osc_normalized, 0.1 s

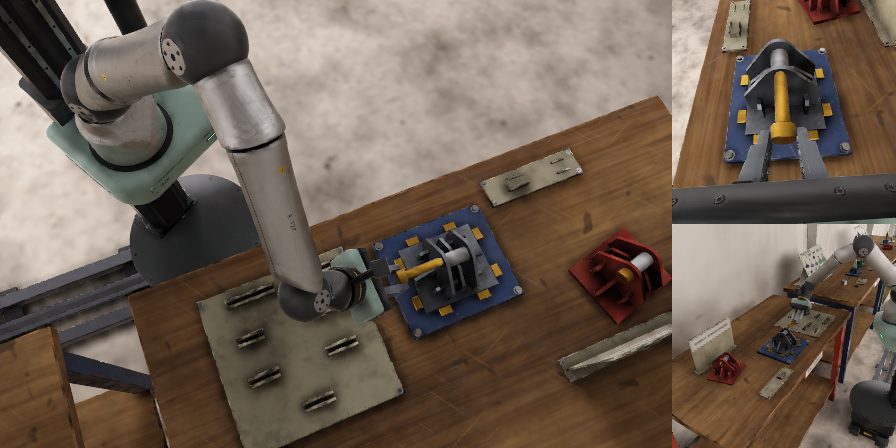R 624 90 103, 34 64 -68, 88 -47 0, 25. Camera 693 -165 1045, -21 27 -94, 77 63 0

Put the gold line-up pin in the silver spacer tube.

[-0.001, 0.000, -0.034, 0.000, 0.000, 0.000, 1.00]
